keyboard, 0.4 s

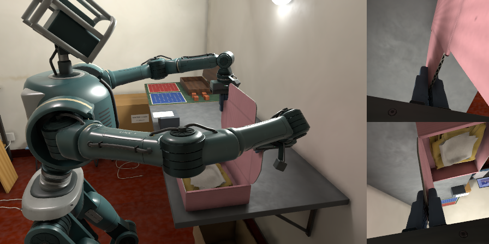R 239 423 759, -13 71 69, -98 0 -18, 5. L 171 423 1120, 1 100 1, -98 1 -19, 3. Base. Camera 666, 0 40 92, 100 0 0

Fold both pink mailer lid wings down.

R> a4 s1 e6 z2 L> a5 s2 q5 z2
